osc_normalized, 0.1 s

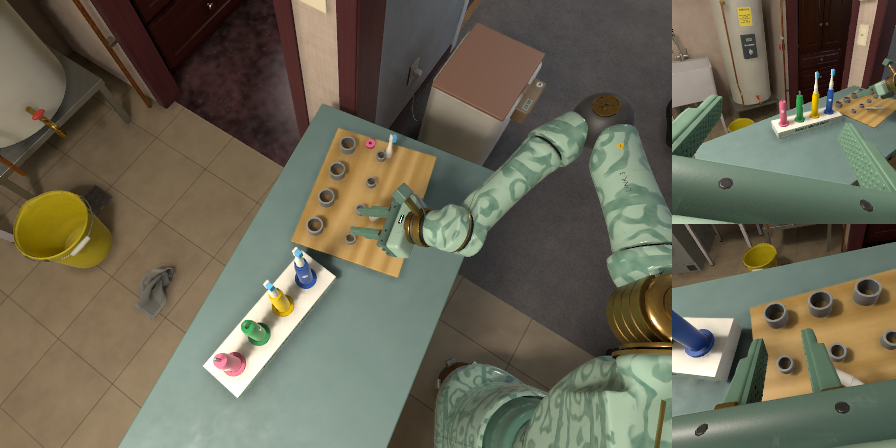R 496 -412 967, 79 -22 -58, -27 -96 0, 33. L 427 233 1208, 60 -79 -7, -78 -57 -28, 110. Base. Camera 487 -94 1781, 7 -35 -93, -99 -11 -3

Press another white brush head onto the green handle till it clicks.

[-0.059, -0.131, -0.015, -0.001, 0.000, 0.018, 0.40, 0.000, 0.000, 0.000, 0.000, 0.000, 0.000, -1.00, 0.000, 0.000, 0.000]
